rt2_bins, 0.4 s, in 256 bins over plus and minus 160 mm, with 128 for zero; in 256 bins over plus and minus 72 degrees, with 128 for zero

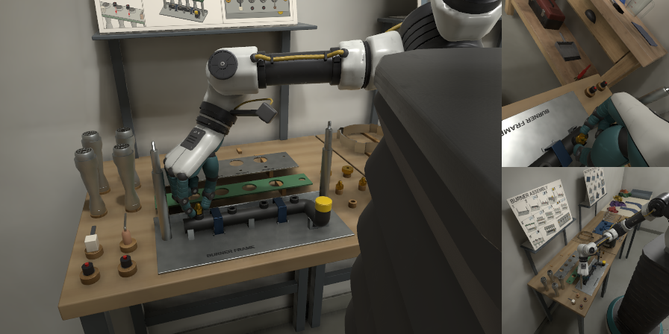R 364 -361 56, 0 -1 -100, 62 79 -1, 6, tips 14 32 124, 16 61 125, 7 44 70, -9 40 62, -22 39 56. Base. Camera 191 156 393, 13 -89 -44, -99 -14 -2

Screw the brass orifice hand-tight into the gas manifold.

0 129 128 128 128 128 101 255 129 134 126 130 119 126 128 128 125 128 128 125 128 128 126 128 128 128
